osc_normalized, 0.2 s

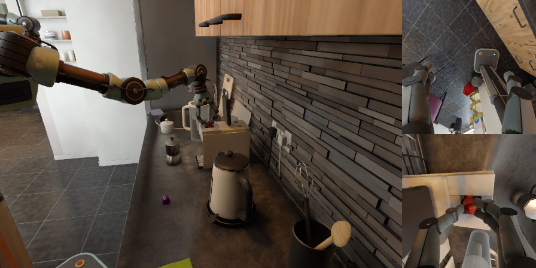R 686 -433 226, 12 -19 -98, -70 68 -22, 15, tips 0 -17 145, 12 15 146, -12 16 146. L 314 326 438, 0 0 -100, 0 -100 0, 126, tips 0 75 145, 12 -74 147, -12 -74 147. Camera -149 -1027 605, 73 56 -40, 60 -80 -2

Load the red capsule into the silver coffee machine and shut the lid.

[0.001, -0.003, -0.023, 0.000, 0.000, 0.000, 1.00, 0.000, 0.000, 0.000, 0.000, 0.000, 0.000, 0.000, 0.000, 0.000, 0.000, 0.000, 0.000, 0.000, 0.000, 0.000, -1.00, 0.000, 0.000, 0.000, 0.000, 0.000, 0.000, 0.000, 0.000, 0.000]
